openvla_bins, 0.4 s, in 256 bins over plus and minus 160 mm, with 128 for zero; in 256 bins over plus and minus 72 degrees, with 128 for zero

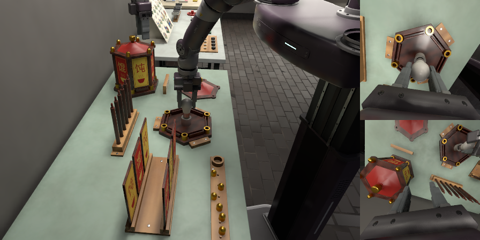R -145 -339 1021, -2 81 59, 43 54 -72, 49. L 25 -61 989, -1 81 59, 100 -1 3, 44. Base. Camera 646, 1 -81 -59

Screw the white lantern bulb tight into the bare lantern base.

128 128 128 128 128 128 133 129 137 134 129 137 135 112 128 128 128
